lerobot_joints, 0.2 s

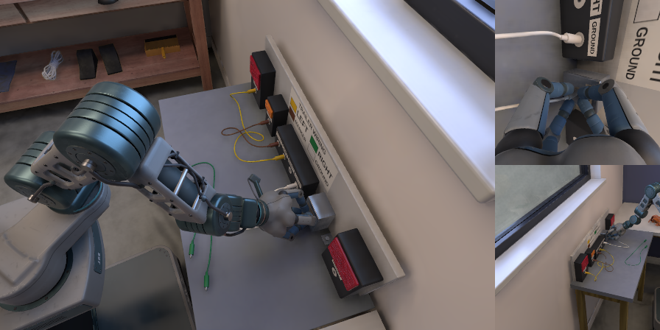R joints -34 74 40 122 -29 -25 9, 666 -103 860, 78 -8 -62, 36 -75 55, 16, tips 0 -22 156, 13 0 153, 0 13 153, -22 0 157. Torso joints 589. Base. Camera 410 -312 1556, 23 49 -84, 91 -41 0
{"j1.pos": -34.4, "j2.pos": 74.3, "j3.pos": 40.4, "j4.pos": 121.6, "j5.pos": -28.8, "j6.pos": -25.1, "j7.pos": 9.2, "grip.pos": 10, "thumb_x.pos": 0.0, "thumb_y.pos": -21.9, "thumb_z.pos": 156.4, "index_x.pos": 13.0, "index_y.pos": 0.0, "index_z.pos": 152.9, "middle_x.pos": 0.0, "middle_y.pos": 12.9, "middle_z.pos": 153.0, "ring_x.pos": -21.6, "ring_y.pos": 0.0, "ring_z.pos": 156.7, "t1.pos": 588.7, "forward.pos": 0.0, "left.pos": 0.0, "turn_left.pos": 0.0}

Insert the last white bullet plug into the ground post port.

{"j1.pos": -35.6, "j2.pos": 76.4, "j3.pos": 35.5, "j4.pos": 125.7, "j5.pos": -28.5, "j6.pos": -24.4, "j7.pos": 9.8, "grip.pos": 10, "thumb_x.pos": 0.0, "thumb_y.pos": -22.0, "thumb_z.pos": 156.3, "index_x.pos": 13.2, "index_y.pos": 0.0, "index_z.pos": 152.8, "middle_x.pos": 0.0, "middle_y.pos": 13.2, "middle_z.pos": 152.9, "ring_x.pos": -21.5, "ring_y.pos": 0.0, "ring_z.pos": 156.5, "t1.pos": 588.8, "forward.pos": 0.0, "left.pos": 0.0, "turn_left.pos": 0.0}
